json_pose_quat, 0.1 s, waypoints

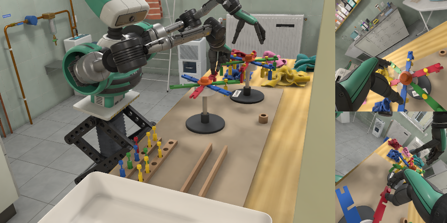R 478 66 200, -9 1 -100, -1 100 2, 21, tips 16 29 125, 24 65 126, 7 64 125, -10 41 62, -22 40 57. L 562 274 266, 0 -1 -100, -98 -18 0, 96, tips 15 12 123, 21 -106 124, 4 -106 125, -13 -107 122, -28 -104 102. Base. Camera 851 -1135 640, -40 80 -44, 91 42 -7
{"right": {"position": [0.478, 0.066, 0.200], "rotation": [0.043, 0.007, -0.999, -0.008], "gripper": 0.021, "thumb": [0.016, 0.029, 0.125], "index": [0.024, 0.065, 0.126], "middle": [0.007, 0.064, 0.125], "ring": [-0.010, 0.041, 0.062], "little": [-0.022, 0.040, 0.057]}, "left": {"position": [0.562, 0.274, 0.266], "rotation": [0.002, 0.767, -0.641, 0.003], "gripper": 0.096, "thumb": [0.015, 0.012, 0.123], "index": [0.021, -0.106, 0.124], "middle": [0.004, -0.106, 0.125], "ring": [-0.013, -0.107, 0.122], "little": [-0.028, -0.104, 0.102]}, "base": [0.000, 0.000, 0.000]}

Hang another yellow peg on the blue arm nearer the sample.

{"right": {"position": [0.478, 0.066, 0.208], "rotation": [0.043, 0.002, -0.999, -0.008], "index": [0.023, 0.066, 0.126], "ring": [-0.010, 0.041, 0.064], "little": [-0.021, 0.039, 0.058]}, "left": {"position": [0.562, 0.275, 0.267], "rotation": [0.001, 0.764, -0.645, 0.003]}, "base": [0.001, -0.001, 0.000]}
